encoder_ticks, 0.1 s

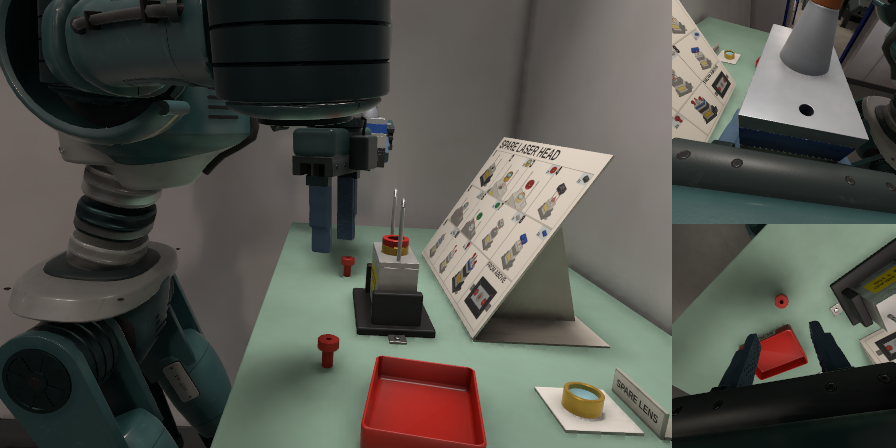R joints 87 52 -81 143 -88 97 -65, 282 -165 163, 5 -2 -100, 42 91 0, 56. L joints 91 89 -101 122 -24 55 -87, 337 197 227, 1 -94 -34, -100 -1 0, 56. Torso joints 423. Base. Camera 276 -717 304, 1 97 -22, 100 0 5
3040,2638,1125,3672,1042,3146,1311,56,3080,3056,901,3432,1779,2679,1063,56,423,0,0,2048

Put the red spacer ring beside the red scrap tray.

3104,2604,1136,3652,1107,3166,1438,56,3086,3059,903,3434,1783,2682,1069,40,421,0,0,2048
